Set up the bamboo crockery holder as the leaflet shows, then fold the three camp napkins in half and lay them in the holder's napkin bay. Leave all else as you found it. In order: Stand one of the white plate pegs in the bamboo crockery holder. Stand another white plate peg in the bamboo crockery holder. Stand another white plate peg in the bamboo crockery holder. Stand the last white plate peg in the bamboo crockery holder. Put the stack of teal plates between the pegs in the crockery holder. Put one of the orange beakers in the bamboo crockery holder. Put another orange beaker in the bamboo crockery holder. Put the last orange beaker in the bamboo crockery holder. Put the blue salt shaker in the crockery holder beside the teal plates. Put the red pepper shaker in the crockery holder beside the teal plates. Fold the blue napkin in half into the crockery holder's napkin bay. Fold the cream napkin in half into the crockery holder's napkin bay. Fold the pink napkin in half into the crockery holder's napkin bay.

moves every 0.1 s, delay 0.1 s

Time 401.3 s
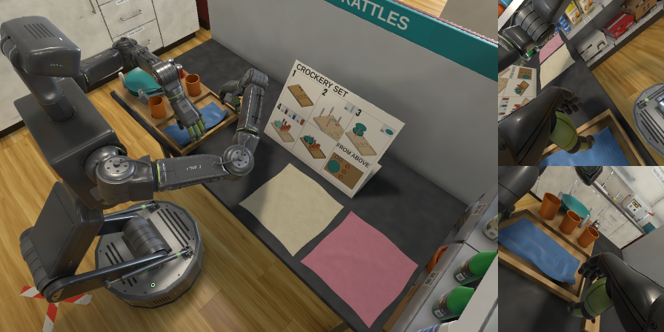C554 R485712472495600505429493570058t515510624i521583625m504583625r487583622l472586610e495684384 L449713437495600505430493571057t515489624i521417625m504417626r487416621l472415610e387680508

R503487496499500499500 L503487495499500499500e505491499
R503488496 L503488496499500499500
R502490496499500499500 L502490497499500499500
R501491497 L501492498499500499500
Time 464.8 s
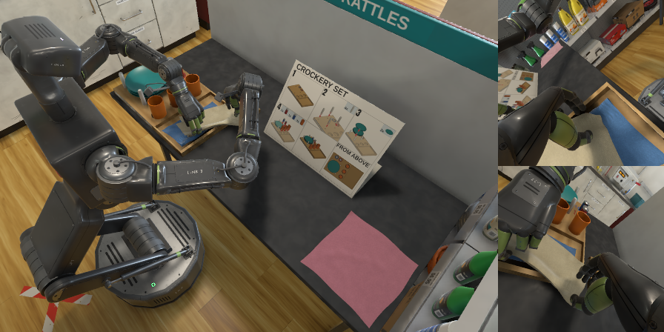C554 R488712468500600500451500587032t515523624i521570625m504570626r487570622l473573609e498681375 L449723452504600498439504579040t515480624i523426625m506426625r490460566l479461560e372671516

hold
hold
L499500498499500500500
L499501497
L499502498499499500500
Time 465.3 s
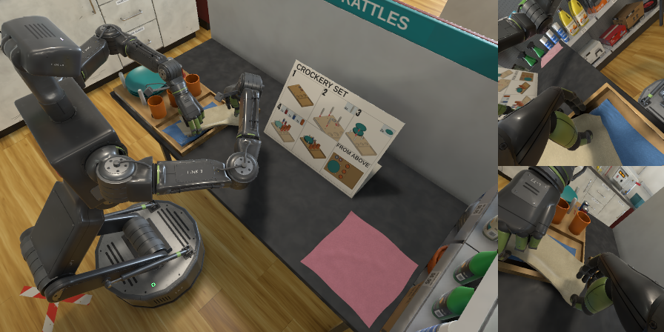C554 R488712468500600500451500587032t515523624i521570625m504570626r487570622l473573609e498681375 L449724451504600497439505579040t515480624i523426625m506426625r490460566l479461560e372672516

L499503498
L499503498499500500500
L499503498
L499503499
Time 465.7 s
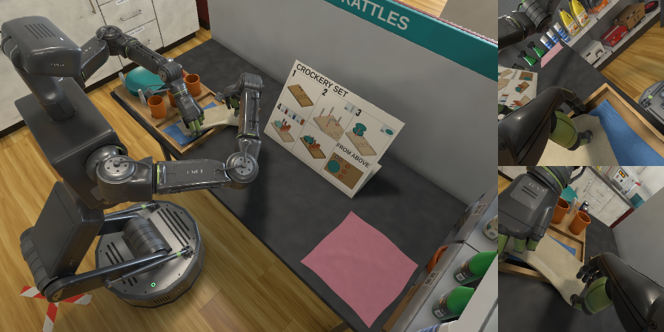C554 R488712468500600500451500587032t515523624i521570625m504570626r487570622l473573609e498681375 L449725451504600496438506578040t515480624i523426625m506426625r490460566l479461560e372673516

L499503499
L499503499
L499502500
hold
